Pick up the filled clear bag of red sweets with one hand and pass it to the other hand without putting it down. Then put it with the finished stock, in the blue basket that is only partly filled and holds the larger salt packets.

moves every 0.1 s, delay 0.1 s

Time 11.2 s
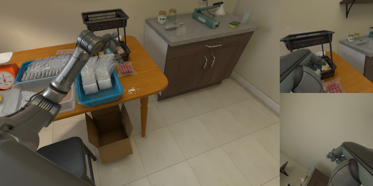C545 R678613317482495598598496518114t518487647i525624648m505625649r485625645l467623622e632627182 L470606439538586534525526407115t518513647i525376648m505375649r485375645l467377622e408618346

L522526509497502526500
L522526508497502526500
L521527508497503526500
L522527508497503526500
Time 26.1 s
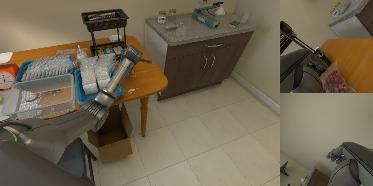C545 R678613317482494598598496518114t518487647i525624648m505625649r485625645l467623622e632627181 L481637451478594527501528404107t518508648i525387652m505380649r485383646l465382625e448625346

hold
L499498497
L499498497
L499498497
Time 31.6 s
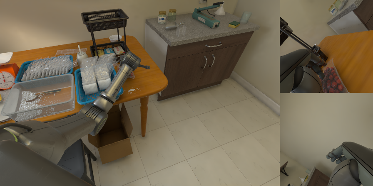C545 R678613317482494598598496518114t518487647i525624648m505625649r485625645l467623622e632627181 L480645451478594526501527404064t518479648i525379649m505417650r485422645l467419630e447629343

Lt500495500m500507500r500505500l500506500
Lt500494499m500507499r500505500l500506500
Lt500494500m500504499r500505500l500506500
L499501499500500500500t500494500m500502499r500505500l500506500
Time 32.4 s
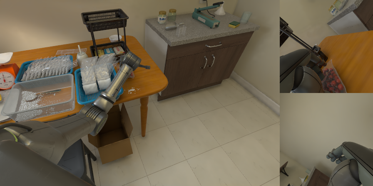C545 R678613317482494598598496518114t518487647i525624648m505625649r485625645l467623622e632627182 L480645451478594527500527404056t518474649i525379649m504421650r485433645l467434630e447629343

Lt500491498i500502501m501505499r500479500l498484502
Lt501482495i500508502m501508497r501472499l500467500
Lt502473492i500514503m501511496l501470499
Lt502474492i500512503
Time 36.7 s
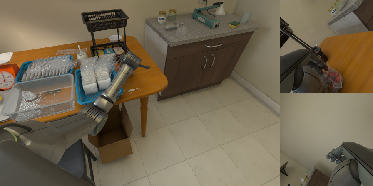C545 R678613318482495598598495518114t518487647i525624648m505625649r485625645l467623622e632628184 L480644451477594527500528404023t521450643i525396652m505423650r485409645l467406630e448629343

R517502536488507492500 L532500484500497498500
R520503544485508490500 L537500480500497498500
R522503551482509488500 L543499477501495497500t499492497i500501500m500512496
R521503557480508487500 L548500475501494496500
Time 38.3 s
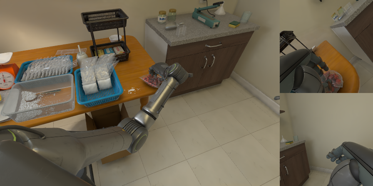C545 R674625382489567573585469542114t518487647i525624648m505625649r485625645l467623622e627624256 L527644427481594529522533408019t521448643i525398652m505424650r486411645l467408630e489629325

R446495541489478490500
R445494540490478490500 L500503499t499491496r500501500
R445494539490477490500 Li500501500m500513496r500502500l500501500
R444493538491477490500 Lt499490496
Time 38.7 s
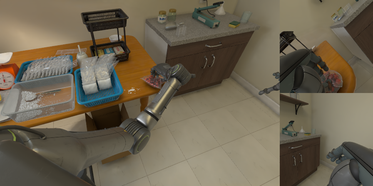C545 R659623394481579559568467566114t518487647i525624648m505625649r485625645l467623622e623616270 L532643424481594529522533408018t521447643i525399651m505424650r486411645l467409630e493627322

R444493538491477490500 Lm501514495l500501500
R443493536492477490500 Ll500501500
R443492534493477490500
R443490529495477489500 Li500501500l500501500
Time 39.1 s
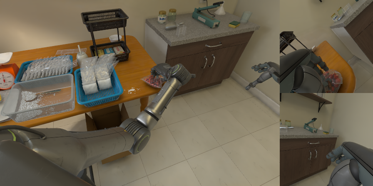C545 R642622405477586546546468583114t518487647i525624648m505625649r485625645l467623622e617608283 L532643424481594529522533408016t522445643i525400651m504425650r486412645l467410630e493627322

R442489525497476489500 Lr500501500
R442487520499476489500
R442486517501476490500
R443486514502476491500
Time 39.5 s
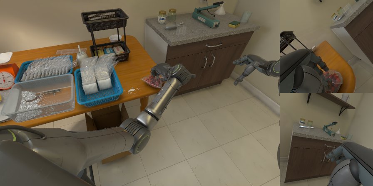C545 R625620413477590537520468592114t518487647i525624648m505625649r485625645l467623622e611602291 L532643424481594529522533408015t522446643i525400651m504425650r486413645l467411630e493627321

R443486513503476491500
R443486513503476491500
R443486513503476490500
R443486513503476490500
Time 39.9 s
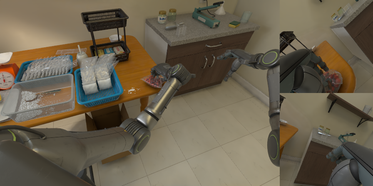C545 R608616417477592533493464593114t518487647i525624648m505625649r485625645l467623622e605598297 L532643424481594529522533408015t522446643i525400651m504425650r486413645l467411630e494627321

R443486512503475490500
R444486512503476491500
R445486512502476491500
R450487510502479492500
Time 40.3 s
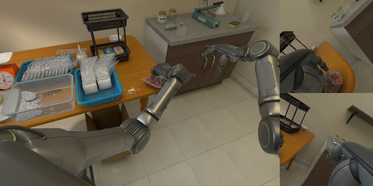C545 R591612421479593530466464587114t518487647i525624648m505625649r485625645l467623622e598589304 L532643424481594529522533408015t522446643i525400651m504425650r486413645l467411630e494627321

R458489508502482493500
R470492505502488495500
R483495502501493497500
R492497500
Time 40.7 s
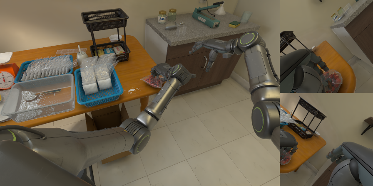C545 R579609424481594528448466578114t518487647i525624648m505625649r485625645l467623622e593581309 L533643424481594529522533408015t522446643i525400651m504425650r486413645l467411630e494627321

hold
hold
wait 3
R499498497
hold
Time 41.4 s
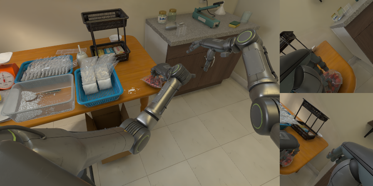C545 R578609424481594528446466577114t518487647i525624648m505625649r485625645l467623622e593581309 L532643424481594529522533408015t522446643i525400651m504425650r486413645l467411630e494627321

R499498497
hold
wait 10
L499501499t498499500i500497500m501506498r499496501l500497500
L498500499t496528508i500488500m500482502r499482502l500487499
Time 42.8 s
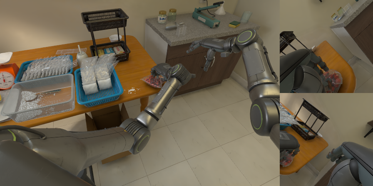C545 R578609424481594528446466577114t518487647i525624648m505625649r485625645l467623622e593581309 L532643424481594529522533408015t522446643i525400651m504425650r486413645l467411630e494627321

Lt496553507i500479498m500462501r500473501l500474496
Lt497556501m500459498r500469499l500473494
Lt498551493i500488497m501466496r500478498
R499498497 L499498499t499526494r500488498l500491496
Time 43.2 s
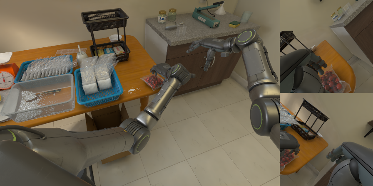C545 R578609424481594528446466577114t518487647i525624648m505625649r485625645l467623622e593581309 L532643424482594528522532408100t518500650i525380650m504385651r485382646l467382625e493628321

Lt500508498m500494499
Lt500497501m500501500
L500498499t500495502i500499500
hold
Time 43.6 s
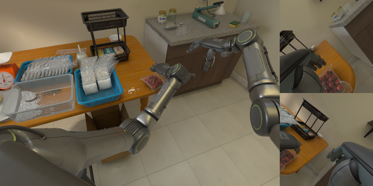C545 R578608424481594528446466577114t518487647i525624648m505625649r485625645l467623622e593581309 L532643423482594528522532408115t518515646i525376648m505375649r485375645l467377622e493628321

L500497499
hold
hold
hold
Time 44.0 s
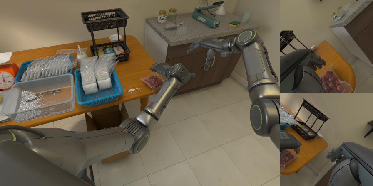C545 R578608424481594528446466577114t518487647i525624648m505625649r485625645l467623622e593581309 L532643423482594528522532408115t518513647i525375648m505375649r485375645l467377622e493627321

hold
L499498499
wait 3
L500497499
L501490496
L502481493
L502471490
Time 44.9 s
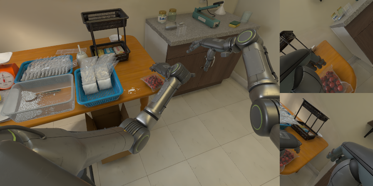C545 R578609424481594528446466577114t518487647i525624648m505625649r485625645l467623622e593581309 L532642423482594528522532408115t518513647i525375648m505375649r485375645l467377622e493627321

R498499497 L501463489501501500500
R492502497 L497452489501502497500
R483507496 L492444489502503493500
R470513494 L483442488503505487500
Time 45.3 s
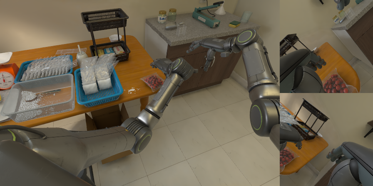C545 R577609424481594528446466577114t518487647i525624648m505625649r485625645l467623622e592583308 L532630420483594529522533408115t518513647i525375648m505375649r485375645l467377622e495626322

R458518493 L475445486504507482500
R448522492 L469449485504509479500
R443525491 L466451484505510478500
R440527491500499501500 L466451484505510477500
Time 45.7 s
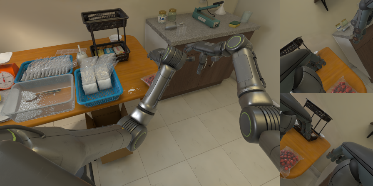C545 R565615422481594528446466577114t518487647i525624648m505625649r485625645l467623622e583592307 L526613417503594534521532408115t518513647i525375648m505375649r485375645l467377622e486628326

R440528490 L466452484505510476500
R442527491 L467452484505510476500
R446525491 L467453484505510476500
R454520492 L467453484505510476500
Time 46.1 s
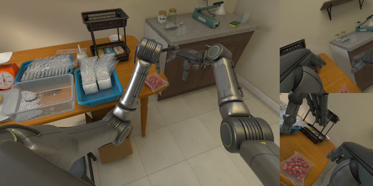C545 R547624420480594528446466577114t518487647i525624648m505625649r485625645l467623622e572601304 L518599413529588537520533408115t518513647i525375648m505375649r485375645l467377622e467629334

R464515493 L467453483505511476500
R478509495 L468453483505511476500
R489504497 L468454483505511476500
L469455484504510476500
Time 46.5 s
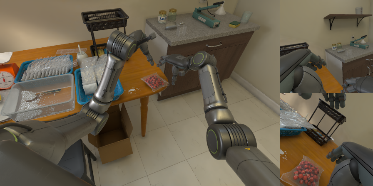C545 R536628418480594528446466577114t518487647i525624648m505625649r485625645l467623622e566604303 L509584408554575538518534408115t518513647i525375648m505375649r485375645l467377622e440625343

L471457485504510477500
L475463486503509480500
L481471489502507484500
L488481492501505490500
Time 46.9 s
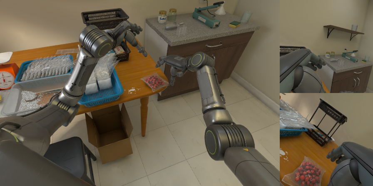C545 R536629418480594528446466577114t518487647i525624648m505625649r485625645l467623622e566604303 L501571404573559535517534407115t518513647i525375648m505375649r485375645l467377622e413616345

hold
hold
L500497498
hold
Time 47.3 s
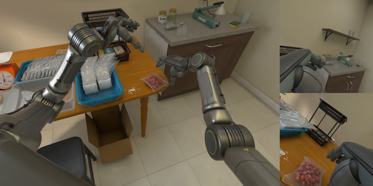C545 R536629418480594528446466577114t518487647i525624648m505625649r485625645l467623622e566604303 L499568403577554533516533407115t518513647i525375648m505375649r485375645l467377622e408613345

R500498498
hold
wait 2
R501498498 L502498498
hold
